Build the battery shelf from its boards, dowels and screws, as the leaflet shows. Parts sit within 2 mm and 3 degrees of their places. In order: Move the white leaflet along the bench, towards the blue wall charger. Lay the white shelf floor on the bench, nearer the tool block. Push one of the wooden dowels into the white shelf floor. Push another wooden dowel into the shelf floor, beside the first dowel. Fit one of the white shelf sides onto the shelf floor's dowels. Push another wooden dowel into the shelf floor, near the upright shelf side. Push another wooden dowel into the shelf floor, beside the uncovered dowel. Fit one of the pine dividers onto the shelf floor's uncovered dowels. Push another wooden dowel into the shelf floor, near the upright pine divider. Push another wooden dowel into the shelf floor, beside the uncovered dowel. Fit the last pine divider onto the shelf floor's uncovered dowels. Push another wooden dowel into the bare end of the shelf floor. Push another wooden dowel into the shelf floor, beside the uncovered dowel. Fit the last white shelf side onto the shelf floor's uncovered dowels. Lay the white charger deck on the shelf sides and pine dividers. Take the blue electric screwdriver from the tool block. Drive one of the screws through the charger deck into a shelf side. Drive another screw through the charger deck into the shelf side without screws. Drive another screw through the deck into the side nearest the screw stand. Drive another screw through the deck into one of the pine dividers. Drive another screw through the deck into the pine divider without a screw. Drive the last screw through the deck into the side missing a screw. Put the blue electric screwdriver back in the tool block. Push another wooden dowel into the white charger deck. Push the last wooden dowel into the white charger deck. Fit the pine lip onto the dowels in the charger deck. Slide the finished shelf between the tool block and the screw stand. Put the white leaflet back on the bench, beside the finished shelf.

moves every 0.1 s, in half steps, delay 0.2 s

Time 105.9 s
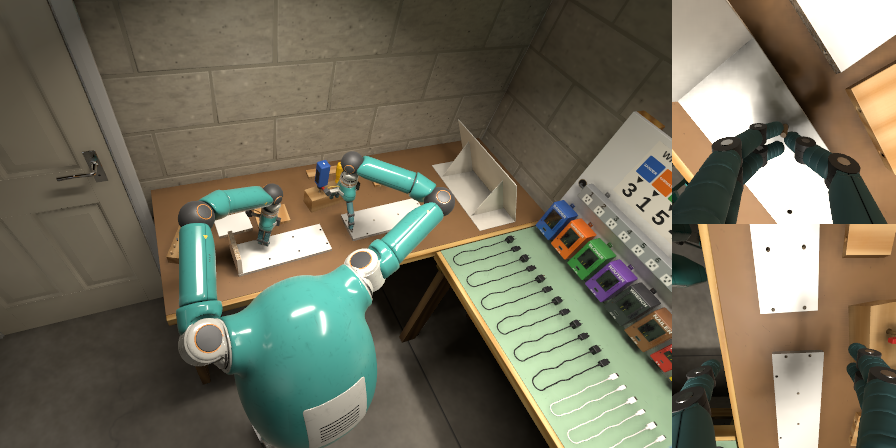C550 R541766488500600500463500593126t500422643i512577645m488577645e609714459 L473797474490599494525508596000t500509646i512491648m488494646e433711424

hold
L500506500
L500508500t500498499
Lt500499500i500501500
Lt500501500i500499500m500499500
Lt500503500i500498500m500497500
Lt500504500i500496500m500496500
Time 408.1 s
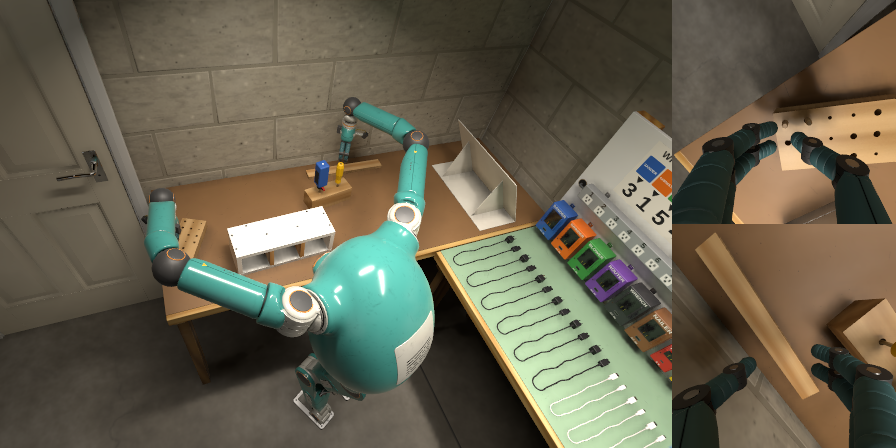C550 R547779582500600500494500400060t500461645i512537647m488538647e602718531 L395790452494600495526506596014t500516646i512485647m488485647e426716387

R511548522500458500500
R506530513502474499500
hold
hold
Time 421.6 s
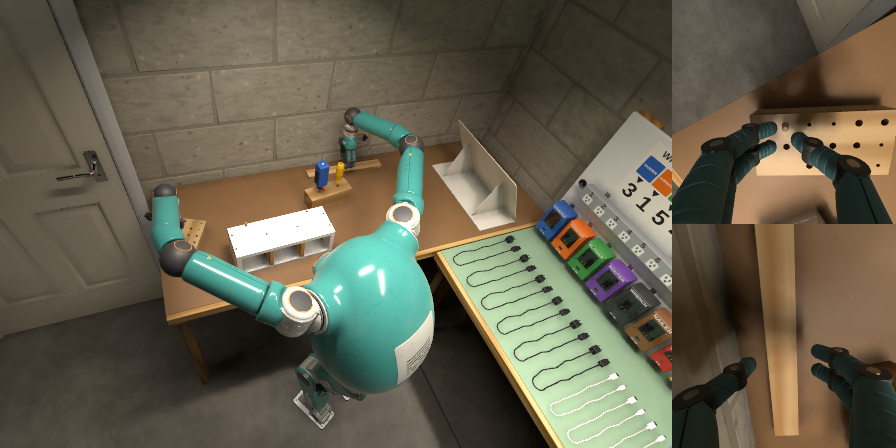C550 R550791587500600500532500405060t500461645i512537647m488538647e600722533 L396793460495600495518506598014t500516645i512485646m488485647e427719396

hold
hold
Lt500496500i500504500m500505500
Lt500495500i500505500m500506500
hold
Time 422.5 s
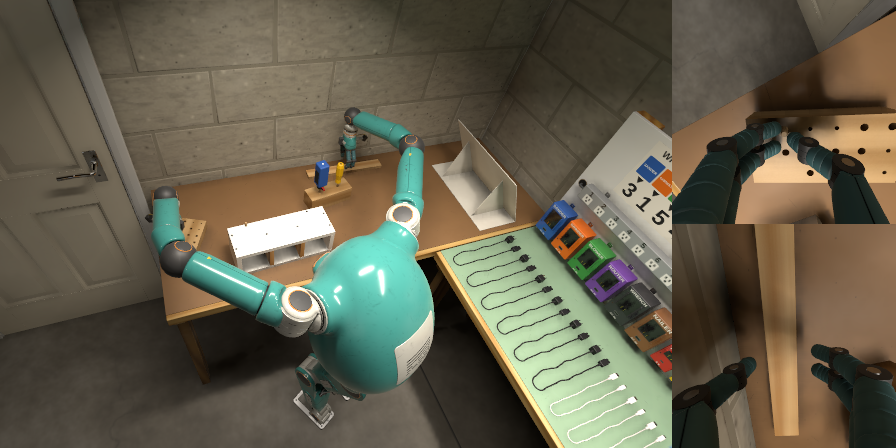C550 R550791587500600500532500405060t500461645i512537647m488538647e600722533 L396795460495600495518506598003t500511645i512490647m488491647e427720396

Lt500499499i500502499
Li500502498
Lt500496499i500505499m500501500
Li500504499
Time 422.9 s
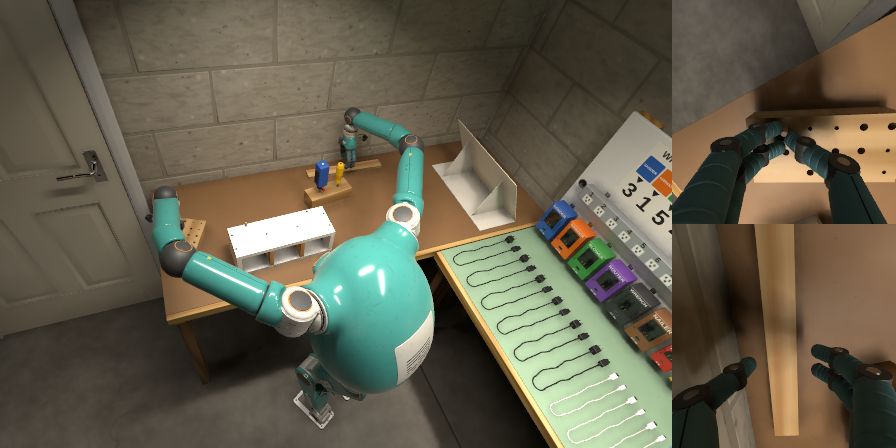C550 R550791587500600500532500405060t500461645i512537647m488538647e600722533 L396795460495600495518506598000t500509646i512490647m488494646e427720396

L500492500
L498484501
L500480503
L500480500
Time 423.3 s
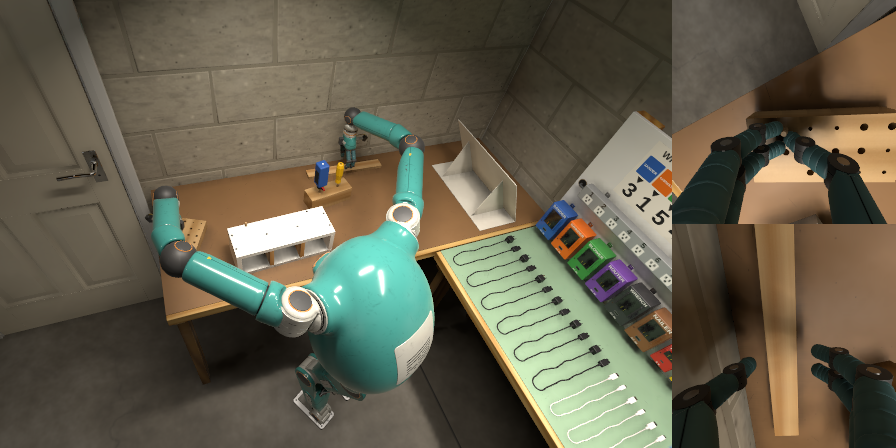C550 R550791587500600500532500405060t500461645i512537647m488538647e600722533 L396794460495600495518506598000t500508646i512491647m488495646e428719396

L502474499
L500468500
L500478500
hold
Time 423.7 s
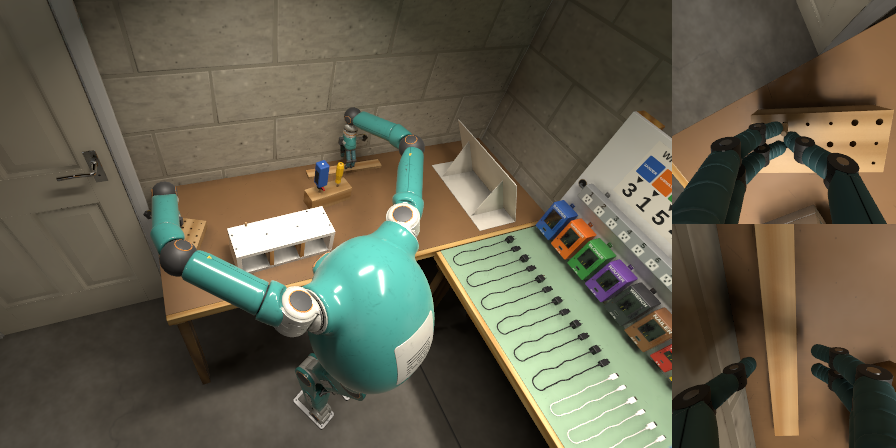C550 R550791587500600500532500405060t500461645i512537647m488538647e600722533 L396789460495600495518506598000t500508646i512491647m488495646e428717396

hold
hold
L515482506
L535462510
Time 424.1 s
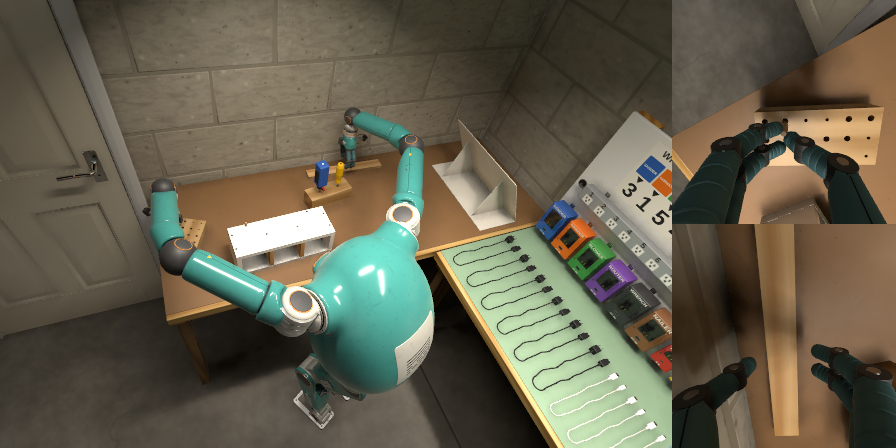C550 R550791587500600500532500405060t500461645i512537647m488538647e600722533 L396787460495600495518506598000t500508646i512491647m488495646e428716396

L559446518
L579442523
L587438526
L589438525
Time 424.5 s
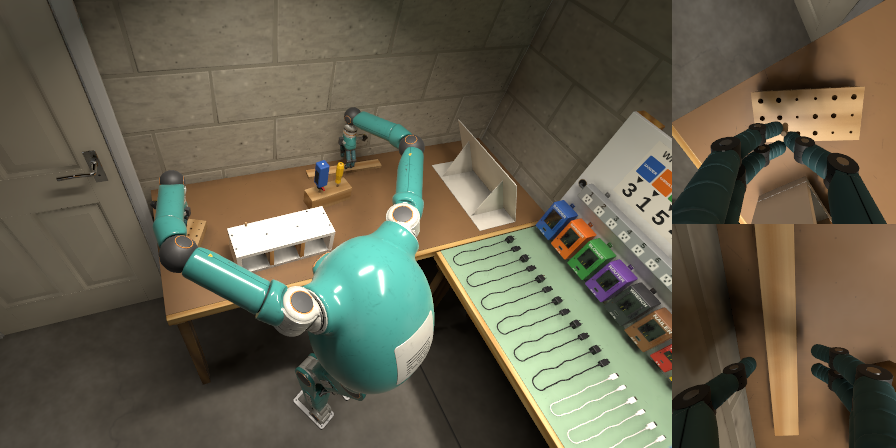C550 R550791587500600500532500405060t500461645i512537647m488538647e600722533 L407777463495600495518506598000t500508646i512491647m488495646e430710395

L593446527e521458516
L595458530
L598476530
L604496530
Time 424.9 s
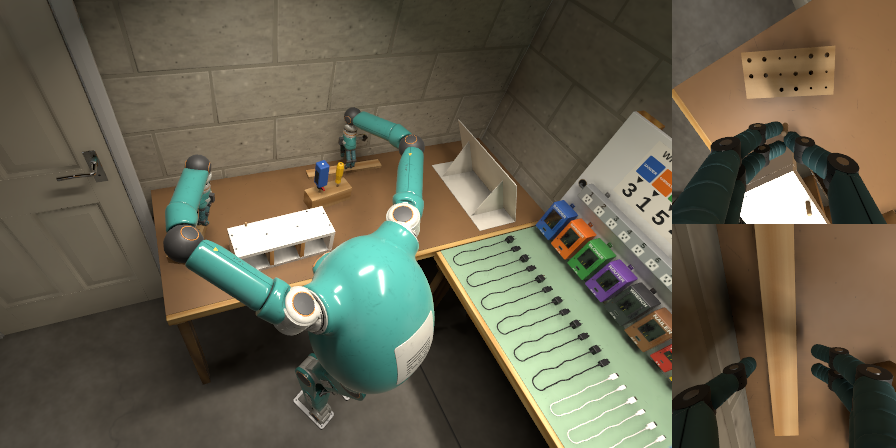C550 R550791587500600500532500405060t500461645i512537647m488538647e600722533 L427765470495600495518505598000t500508646i512491647m488495646e434701398

L607500531
L604500530
L605500532e537482547
L607500531
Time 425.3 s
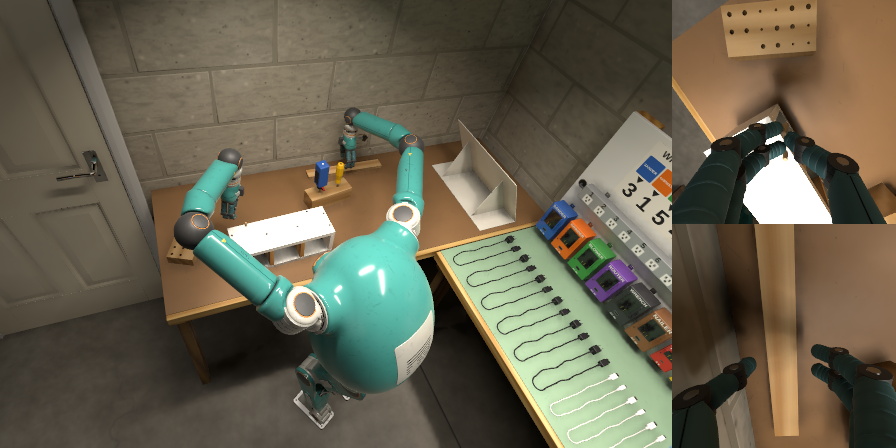C550 R550791587500600500532500405060t500461645i512537647m488538647e600722533 L450764476495600495518506598000t500508646i512491647m488495646e440698406

L604500530
L605498532
L605502532
L607500531
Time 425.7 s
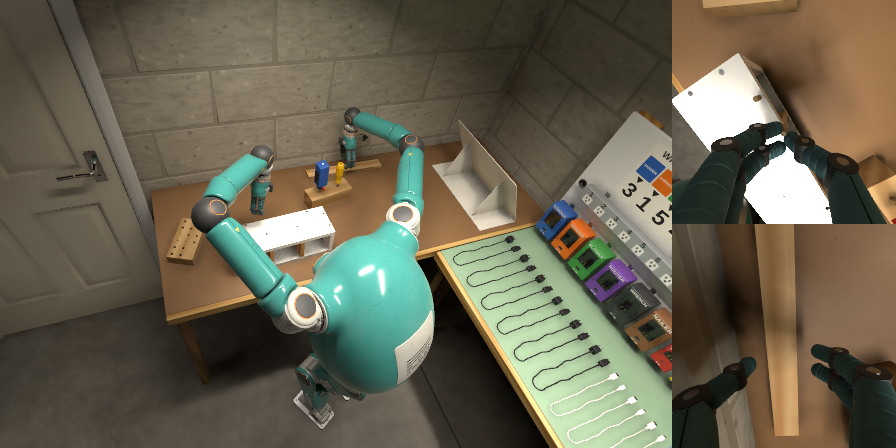C550 R550791587500600500532500405060t500461645i512537647m488538647e600722533 L473764483495600495518506598000t500508646i512491647m488495646e449695417

L607500531
L607500531
L601502530e571496547
L594502528
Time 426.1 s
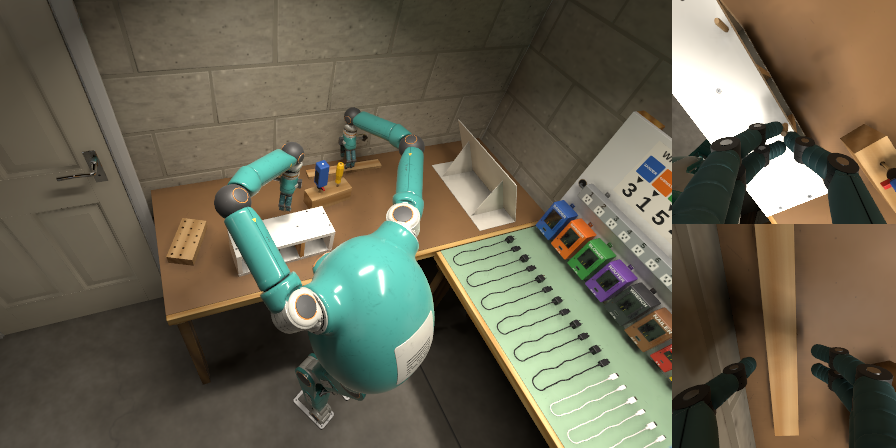C550 R550791587500600500532500405060t500461645i512537647m488538647e600722533 L493764489495600495518506598000t500508646i512491647m488495646e458695426

L570504522
L547504513
L521502506
L507500502
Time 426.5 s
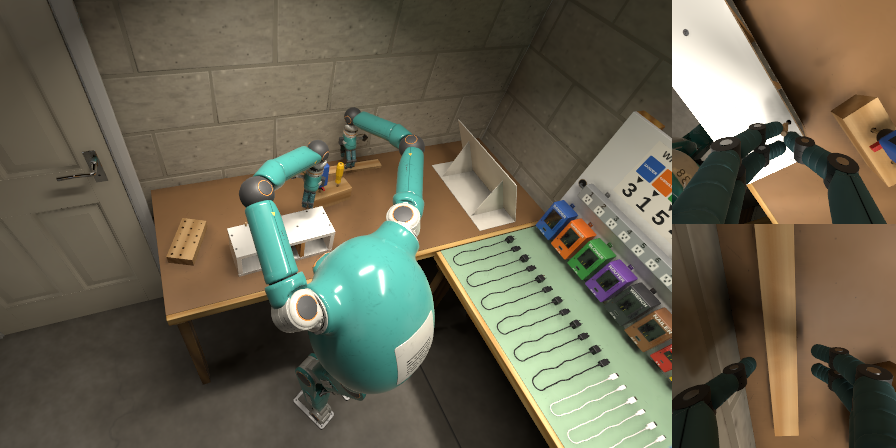C550 R550791587500600500532500405060t500461645i512537647m488538647e600722533 L511765494495600495518506598000t500508646i512491647m488495646e473695435

hold
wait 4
L496508501500498503500
L491514502500498506500
L491516502498500507500
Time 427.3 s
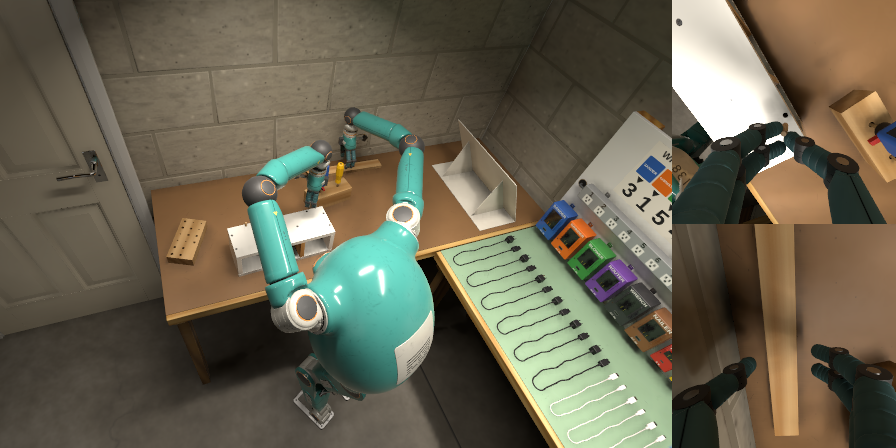C550 R550791587500600500532500405060t500461645i512537647m488538647e600722533 L512765495495600495517506598000t500508646i512491647m488495646e475696437

L491516502498500507500
L496516501
L500514500501500502500
L502512499
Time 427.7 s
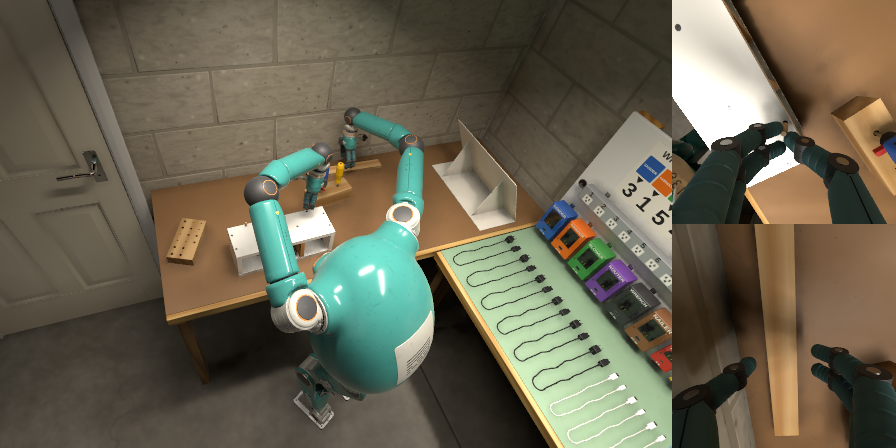C550 R550791587500600500532500405060t500461645i512537647m488538647e600722533 L510768495490599494516508598000t500508646i512491647m488495646e476697438

L502508499
L500504500
hold
hold
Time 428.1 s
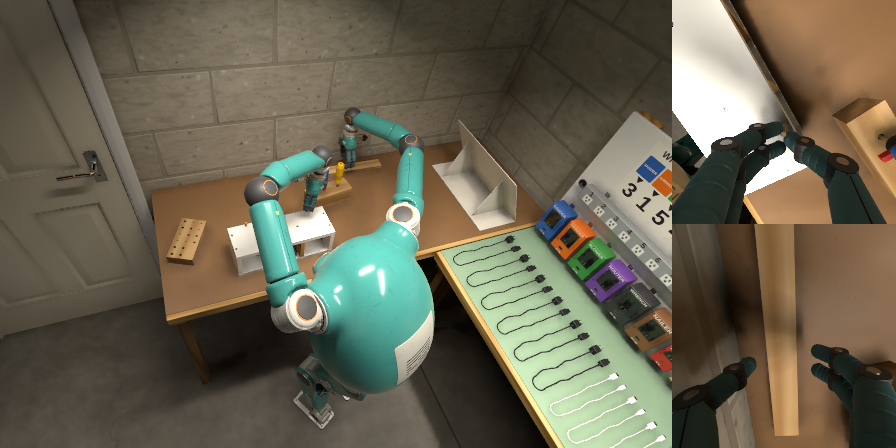C550 R550791587500600500532500405060t500461645i512537647m488538647e600722533 L511770495490599495517507598000t500508646i512491647m488495646e476697438

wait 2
L500506500
L500508500t500499500
Li500501500
Lt500501500i500499500m500499500
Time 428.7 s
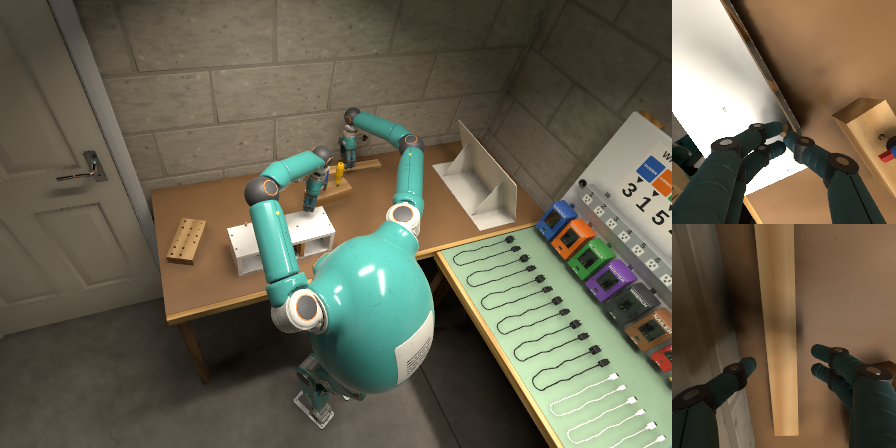C550 R550791587500600500532500405060t500461645i512537647m488538647e600722533 L511771495490599495517507598000t500508646i512490647m488495646e476698438

Lt500502500i500498500m500497500
Lt500504500i500497500m500496500
Lt500505500i500496500m500495500
Lt500507499i500494499m500492500
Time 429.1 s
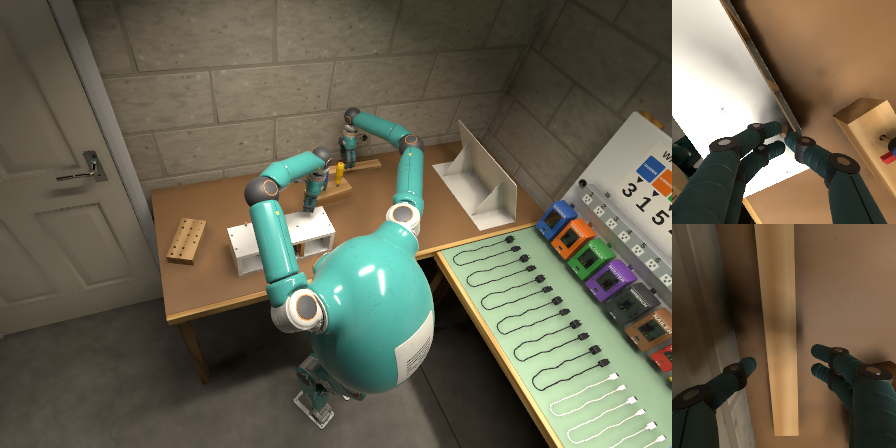C550 R550791587500600500532500405060t500461645i512537647m488538647e600722533 L511771495490599495517507598002t500510646i512489648m488493646e476698438

Lt500505499i500497499
hold
Lt500501500
L500498500
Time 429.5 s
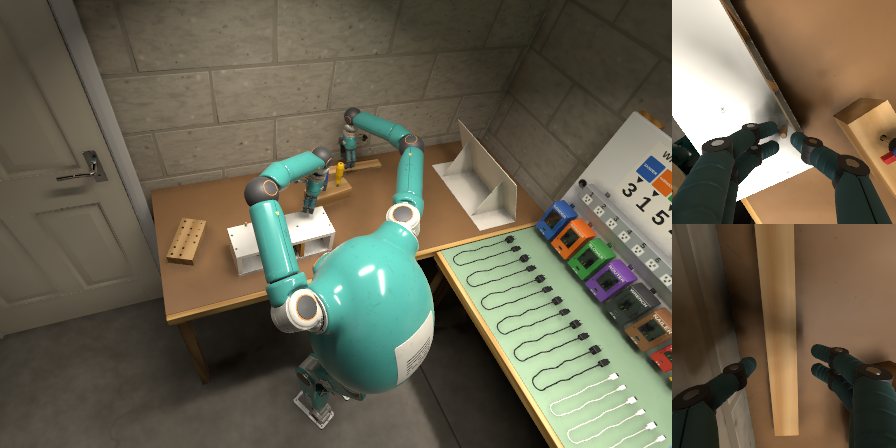C550 R550791587500600500532500405060t500461645i512537647m488538647e600722533 L511771495490599495517507598014t500517645i512484647m488486646e476698438

L500484500
L499470498
L493470488504500492500t500499500
L485480479508500485500
L483494480507500486500
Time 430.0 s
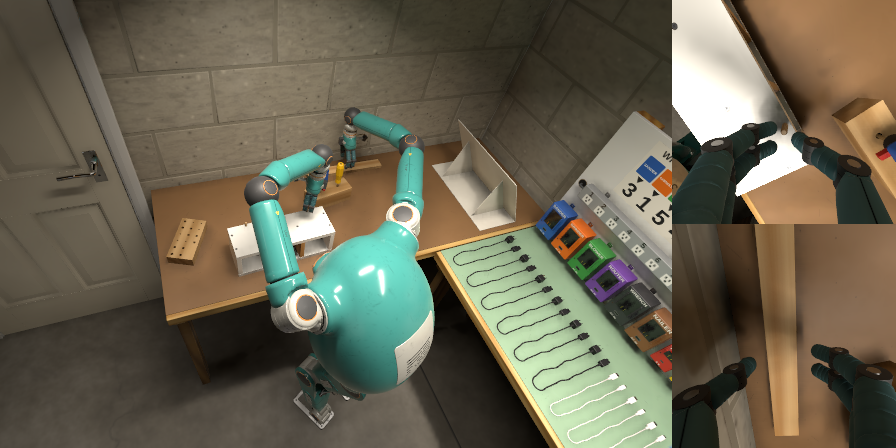C550 R550791587500600500532500405060t500461645i512537647m488538647e600722533 L510768495490599495517507598015t500517645i512484647m488485646e476696437

L490508485505500491500
L498516494
L500518500
L500520500
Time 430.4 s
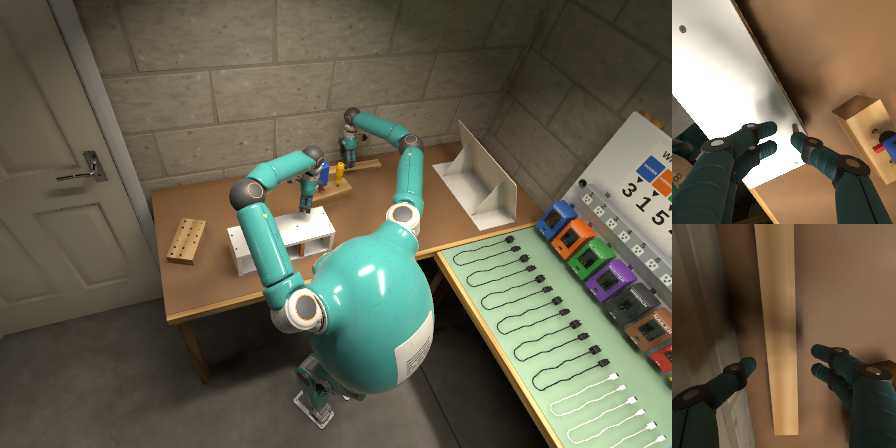C550 R550791587500600500532500405060t500461645i512537647m488538647e600722533 L508767491499600500517500599014t500516645i512484647m488485646e466695432

L500524497t500502501
L500528497
L500530497
Lt500504502
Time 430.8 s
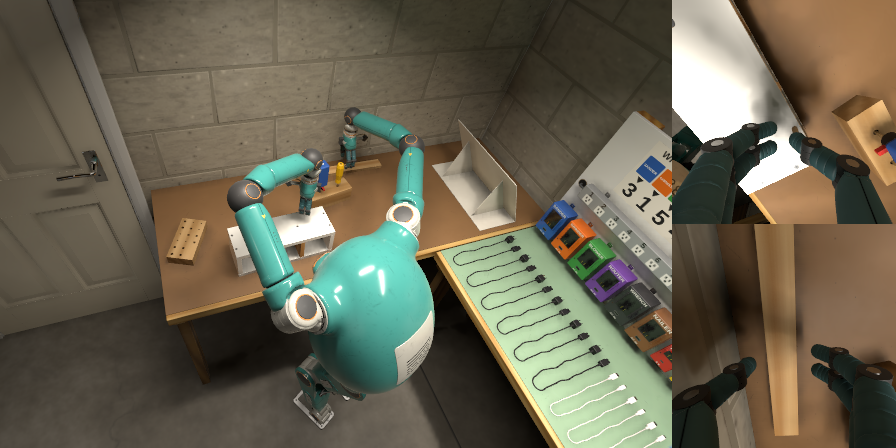C550 R550791587500600500532500405060t500461645i512537647m488538647e600722533 L508769492500600501517499599012t500514644i512484647m488485646e465696432

L499524496t500505503
hold
Lt500506504
R500502503 Lt500507504
R500512506
R501524507 Lt500508505
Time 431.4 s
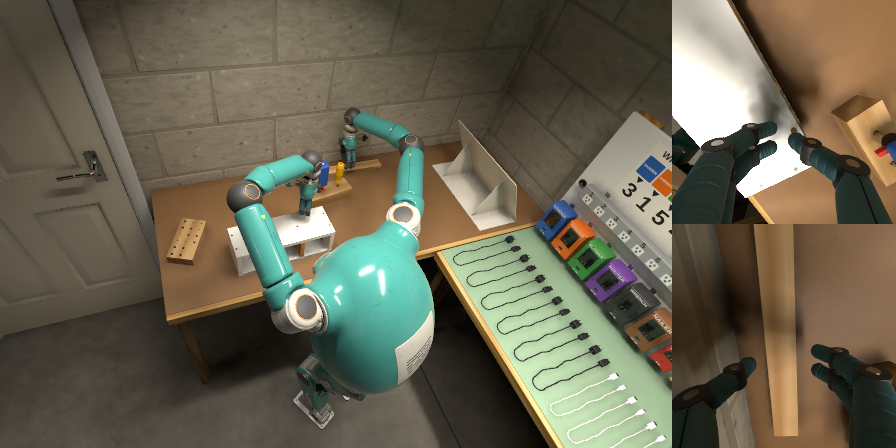C550 R550791587500600500532500405060t500461645i512537647m488538647e600722533 L508770492500600502517498599011t500513644i512484647m488485646e465696432

R501530507 Lt500509505
R501530504
R498530501 Lt500510504
R498530501 Lt500510504
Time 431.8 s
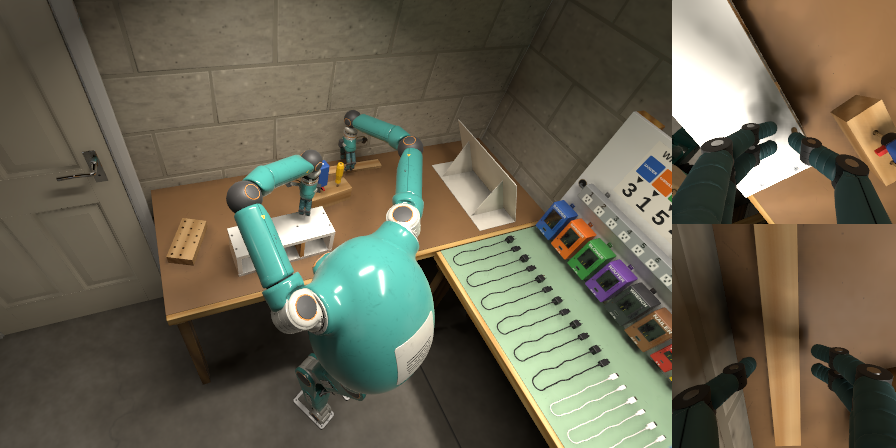C550 R550796588500600500532500405060t500461645i512537647m488538647e599725533 L508769492500600503517498599011t500513645i512484647m488485646e465696432

R500528503 Lt500511504
R500524503
Lt500511504
R498504501 Lt500512505
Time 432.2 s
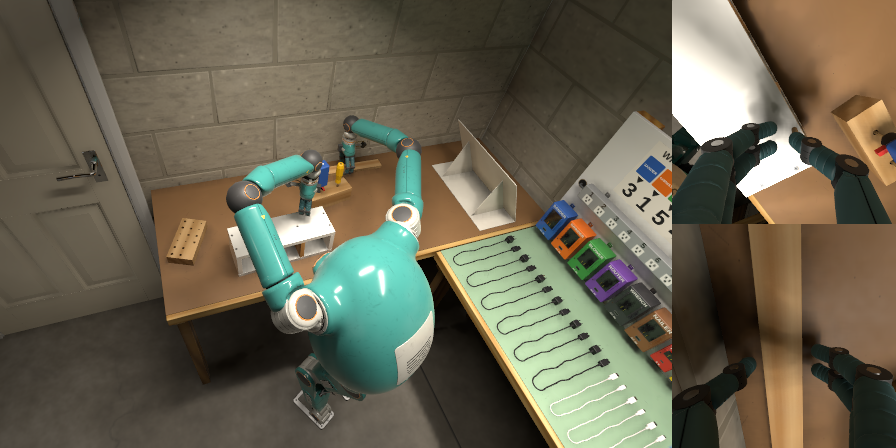C550 R551803588500600500532500405060t500461645i512537647m488538647e598728534 L508769492500600502517498599012t500514645i512484647m488485646e465696432

Rt500504500i500495500m500496500
Rt500512500i500488500m500488500 Lt500512505
Rt500512500i500488500m500488500 Lt500513504
Rt500512500i500487500m500488500 Lt500513504
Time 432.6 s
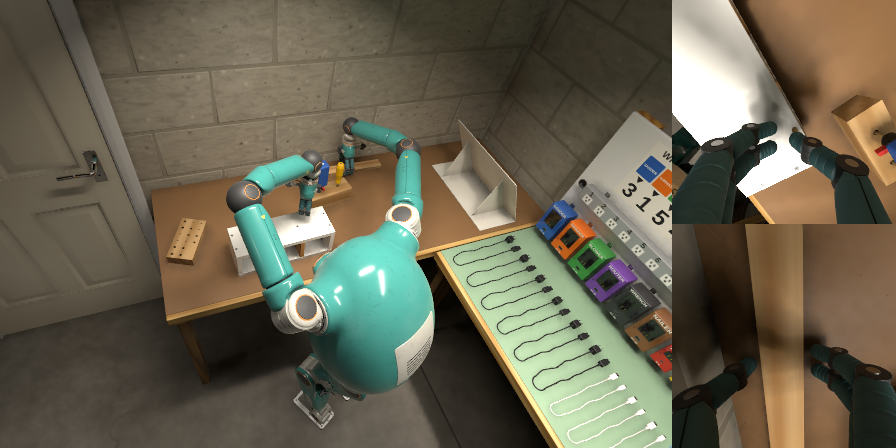C550 R550803588500600500532500405052t500464645i512534647m488535647e598728534 L508769491500600502517498599012t500514645i512484647m488485646e465696432

Rt500501499i500499499m500499499
Rt500510497i500492497m500493498 Lt500513504
Rt500520492i500484494m500486495 Lt500513504
Rt500528490i500479493m500480494
L500522500
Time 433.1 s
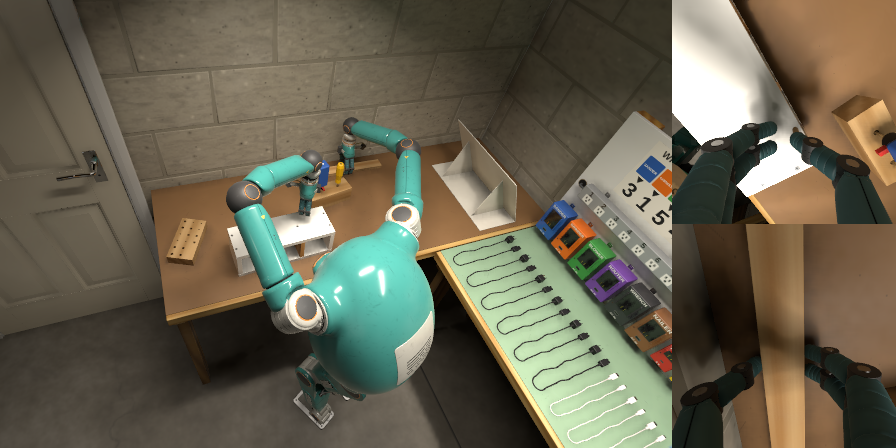C550 R550803588500600500532500405041t500470645i512528647m488528647e598728534 L508769491500600502517498599013t500515645i512484647m488485646e465696431

Ri500478494m500479494 L500504500
L496486495
Ri500478493 L476476478
L454472455t500499498i500496500m500495500e460476455
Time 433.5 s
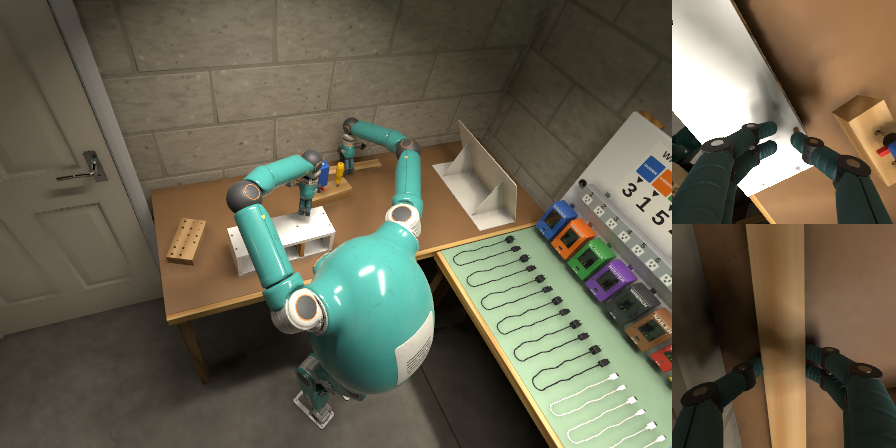C550 R550804588500600500532500405039t500472645i512528646m488528646e598728534 L508769491500600501517499599016t500518646i512484647m488485646e465696432

L439486436t500500497i500491500m500490500e443478438
L431496430i500491500m500490500e437486431
L428500430t500501498e437494428
L428502430e443496425
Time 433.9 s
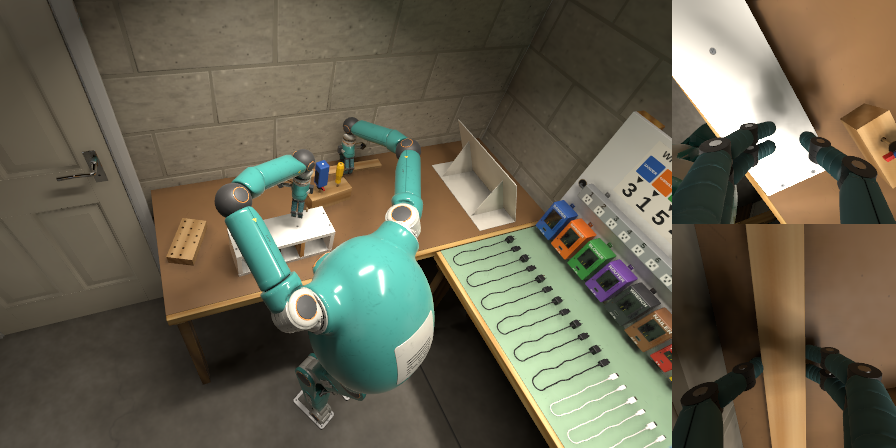C550 R550803588500600500532500405039t500472645i512527647m488528646e598728534 L499765483499600501517500599026t500525647i512482647m488482646e457692423

L429500431e447498422
L429500431e453500419
L433502433
L440500441
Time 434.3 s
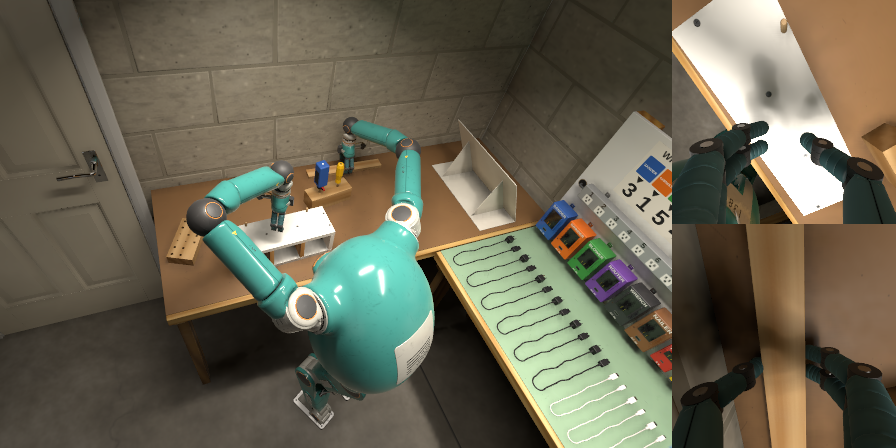C550 R550803588500600500532500405039t500472645i512527647m488528646e598728534 L484764467499600501517499599034t500526645i512475647m488475646e444690406

L454502455
L470500470
L487500487
hold
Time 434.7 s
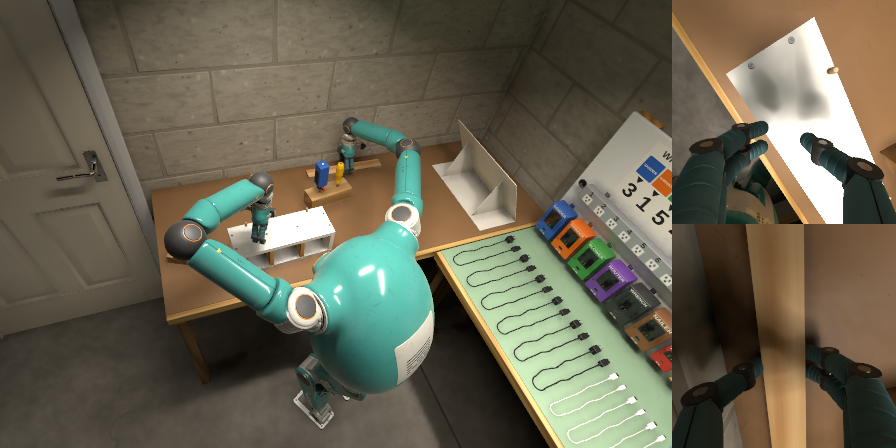C550 R550803588500600500532500405039t500472645i512527647m488528646e598728534 L471764455500600500517500599034t500526645i512475647m488475646e437692390

L500502500
hold
hold
hold
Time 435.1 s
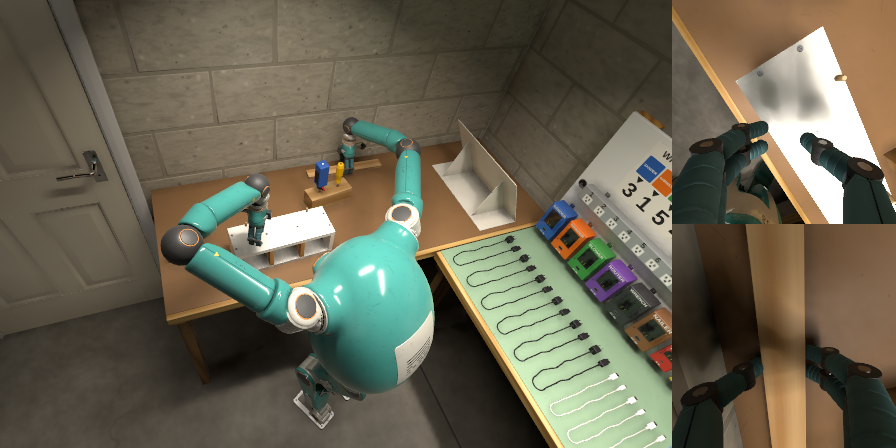C550 R550804588500600500532500405039t500472645i512527647m488528646e598728534 L470764453499600500517500599034t500526645i512475647m488475646e436692388

R500480500
R500460500
R499444496
R498434488
R494424474e518462490
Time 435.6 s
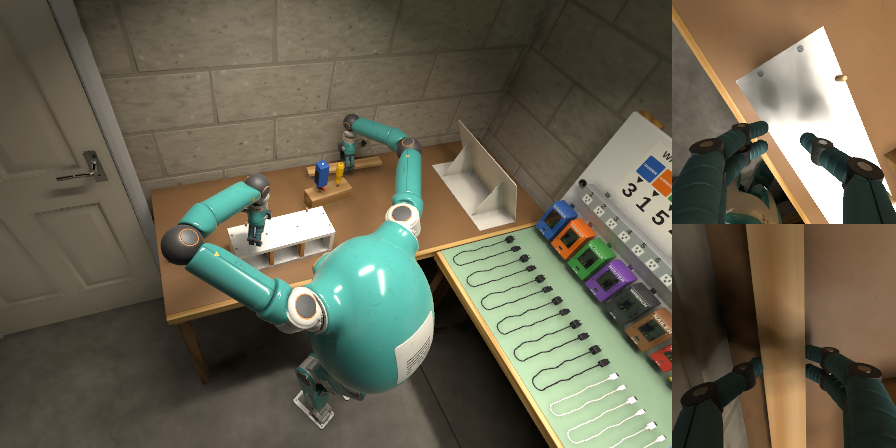C550 R550798588500600500532500405039t500472645i512527647m488528646e599726533 L470764453499600500517500599034t500526645i512475647m488475646e436692388

R489416459498502501500e522460489
R487410453e521464485
R487410453e518468487
R487408453e514470488
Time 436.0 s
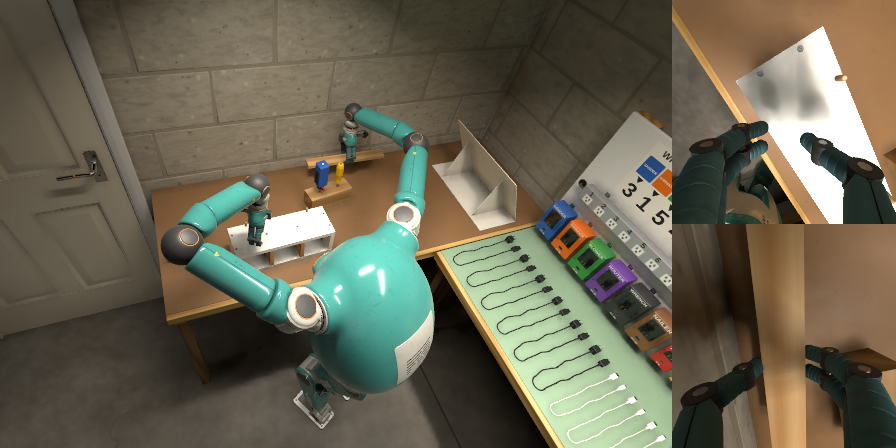C550 R549781582500600500532500405039t500472645i512527647m488528646e603719531 L470765453499600500517500599034t500526645i512475647m488475646e436692388

R486408452e511472488
R487410451e505474491
R486410452e499470490
R488414455
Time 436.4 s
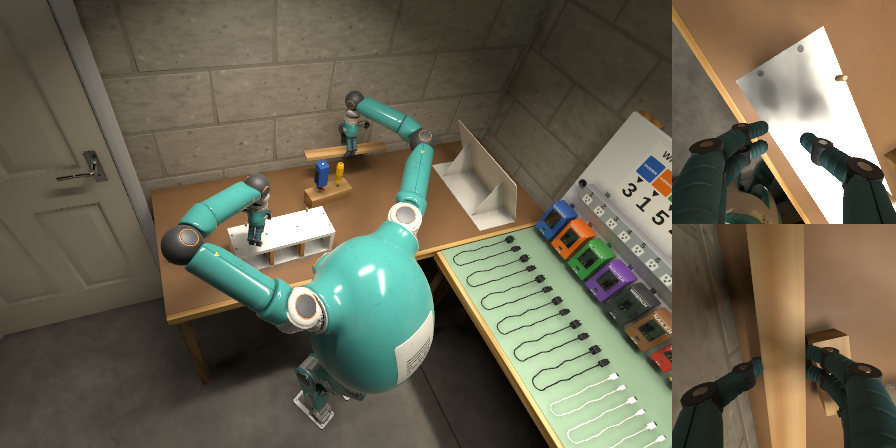C550 R546761571500600500532500405039t500472645i512527647m488528646e607712529 L470764453499600500517500599034t500526645i512475647m488475646e436692388

R489422459
R491440468
R493464480
R495482491
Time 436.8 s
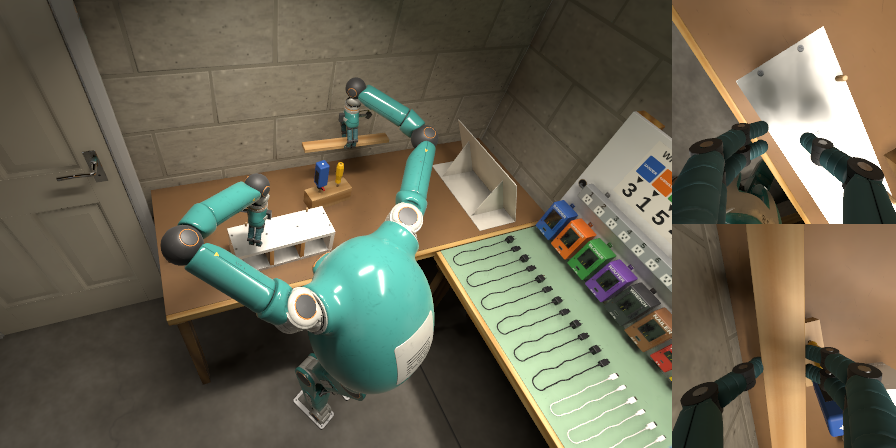C550 R544742561500600500532500405039t500472645i512527647m488528646e606706527 L470764453499600500517500599034t500526645i512475647m488475646e436693388

hold
hold
hold
B496500497
B484500489
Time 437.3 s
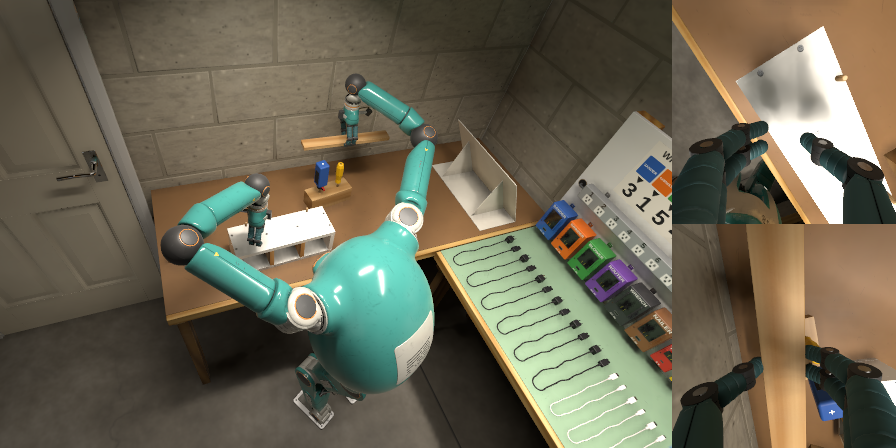C550 R543740560500600500532500405039t500472645i512527647m488528646e605705527 L470765453499600500517500599034t500526645i512475647m488475646e436693388

R503498497 B469500477
B455500467
B447501462
B446501462
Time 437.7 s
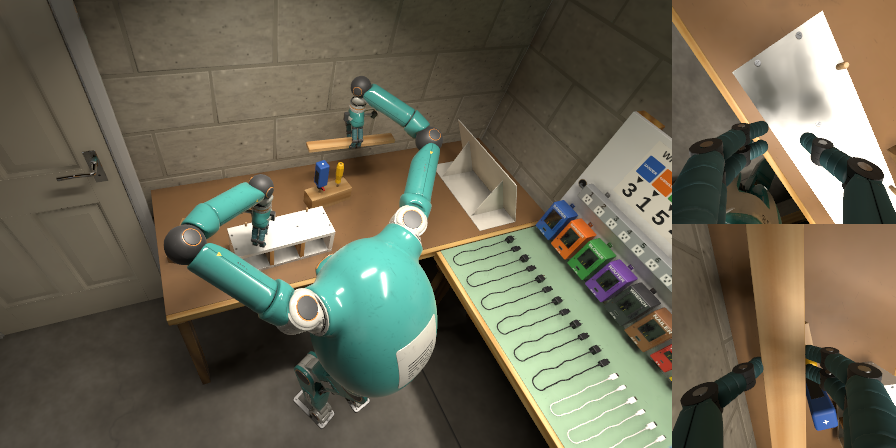C550 R556741555501600499528499404039t500472645i512527647m488528646e621705515 L478765451500600499521501598034t500526645i512475647m488475646e443693387

B452501465
B464500473
B479500484
hold
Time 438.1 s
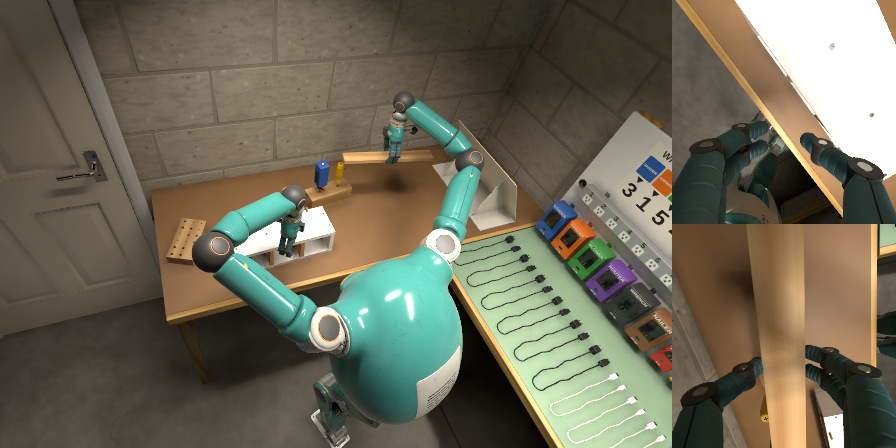C550 R589740536500600500517500401039t500472645i512527647m488528646e647705492 L500764442499600500532500595034t500526645i512475647m488475646e457693384

hold
hold
hold
hold
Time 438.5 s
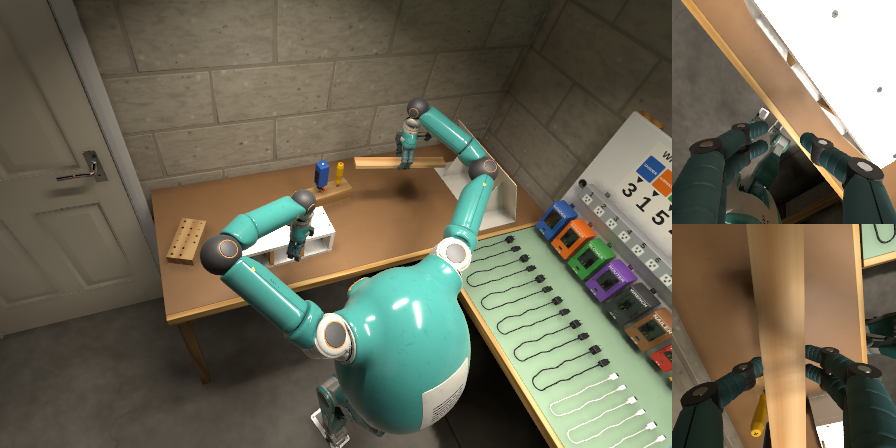C550 R594740534500600500515500401039t500472645i512527647m488528646e649705490 L503765441499600500534500594034t500526645i512475647m488475646e458693383

hold
hold
hold
R478492489500514500500
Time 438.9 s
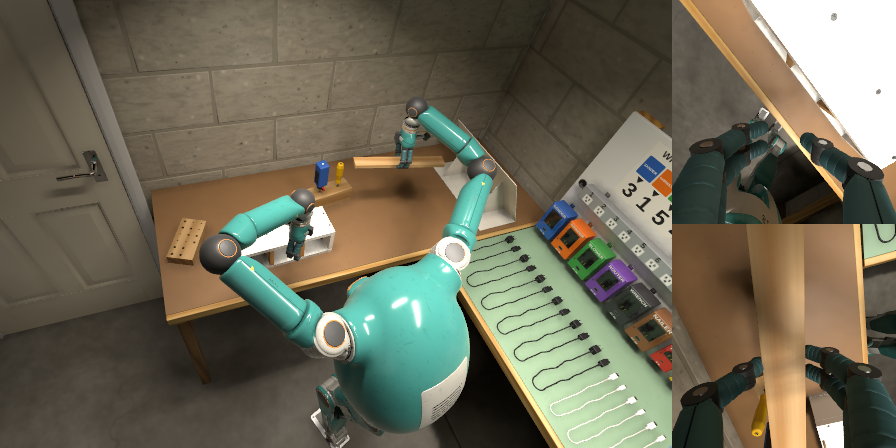C550 R593740534500600500515500401039t500472645i512527647m488528646e649705491 L502764441499600500534500594034t500526645i512475647m488475646e458693384

R451484477500530500500
R425478468500546500500
R412476462502556501500
R407480458502558501500e441476508
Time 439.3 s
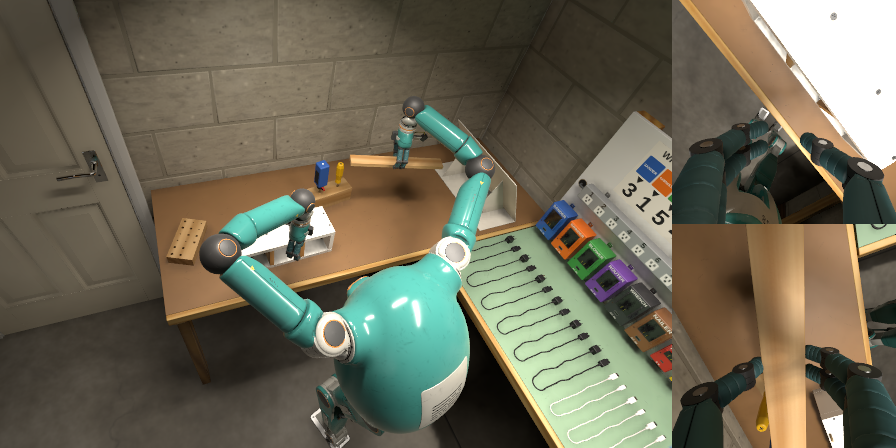C550 R587738531500600500500500400039t500472645i512527647m488528646e643704492 L503764441499600500534500594034t500526645i512475647m488475646e458693384

R405484457500558500500e435476506
R405492457500560500500e431478505
R404498459500560503500e429482503
R406498460500560503500e430484499
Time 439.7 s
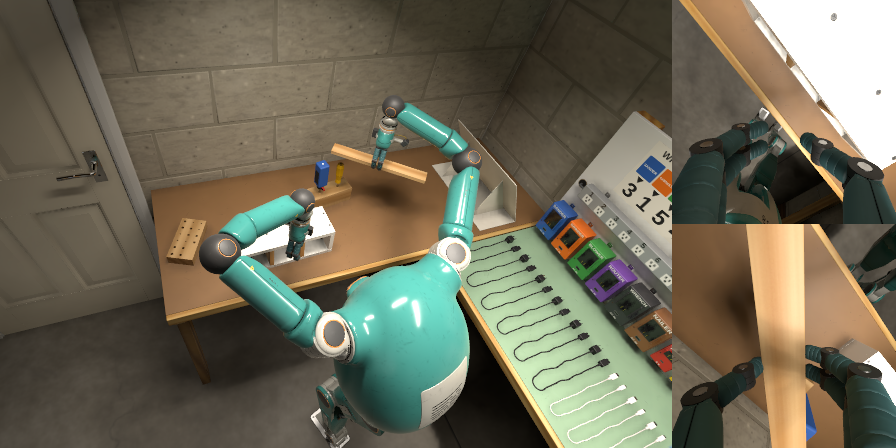C550 R566734522501600500458500409039t500472645i512527647m488528646e629699494 L503764441499600500534500594034t500526645i512475647m488475646e458692384

R407500458500560503500e424484497
R409498460502558501500e423486492
R410500461500558503500e427486488
R414500462494556513500e448492490 L500500500
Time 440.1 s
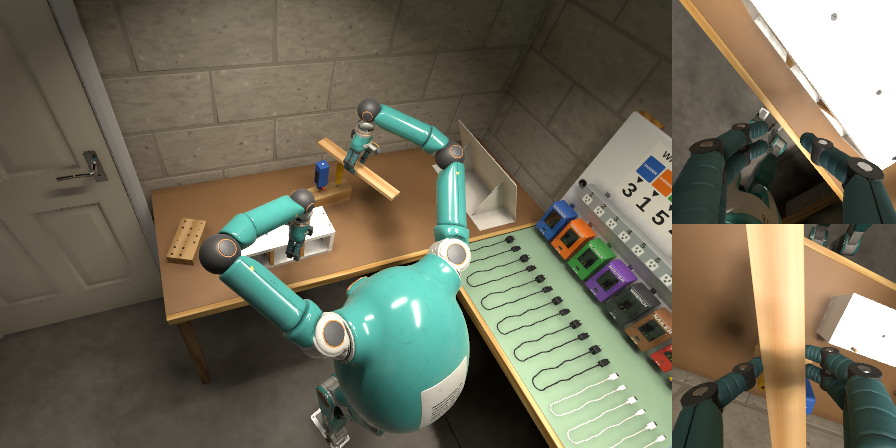C550 R546734513500600500423500436039t500472645i512527647m488528646e613695493 L502764441499600500534500594034t500526645i512475647m488475646e458693384

R425500465491550526500e481500497 L497498500500498500500
R434500470488546537500e509506505 L479492503500490500500
R438498471490542543500e528506508 L457482508500482500500
R441498471494540545500 L430472512500470500500
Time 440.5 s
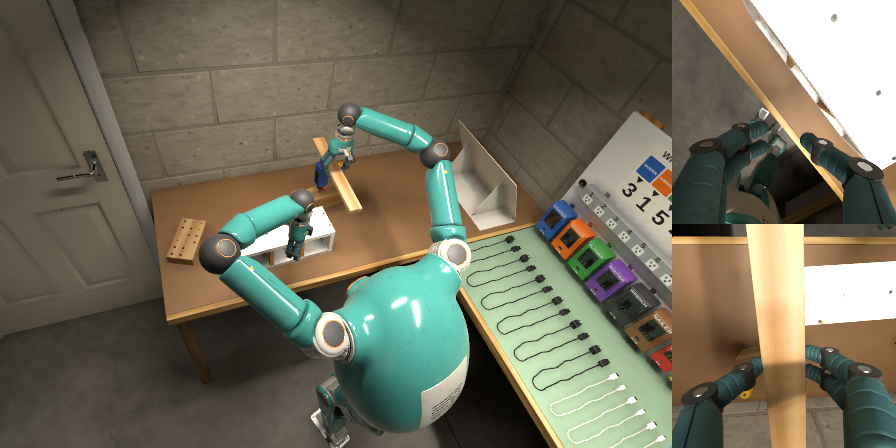C550 R528735505488599497405487472039t500472645i512527647m488528646e606695492 L502764442499600500532500595034t500526645i512475647m488475646e457693383

R441504471497540544500 L409468515500462500500
R441500471500540547500 L401464516500460500500
R440500468503538547500 L401464516500458500500
R440500468507538545500e512484492 L402462517500458500500
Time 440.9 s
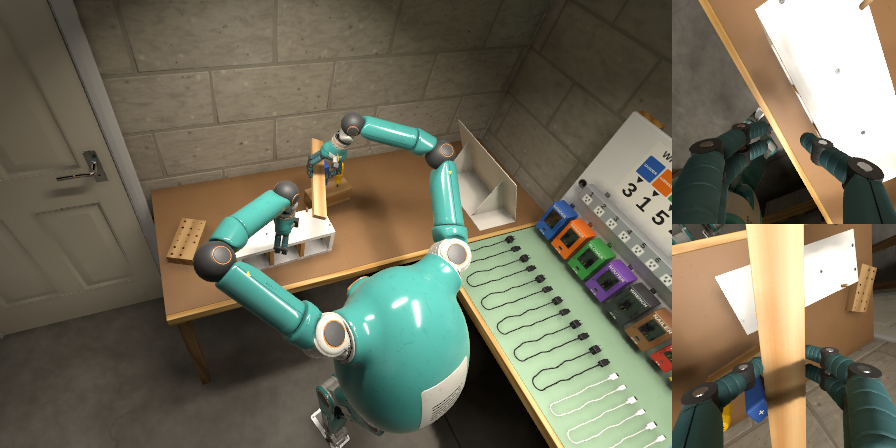C550 R515734500461592500408461499039t500472645i512527647m488528646e611696493 L488759444500600500513500599034t500526645i512475647m488475646e455693378

R440502468510538545500 L403462515500458500500
R442506467514538543500 L406464515502460501500
R443516465518536541500 L408466516500462503500
R446530468519532540500 L411468516499462502500e510492516
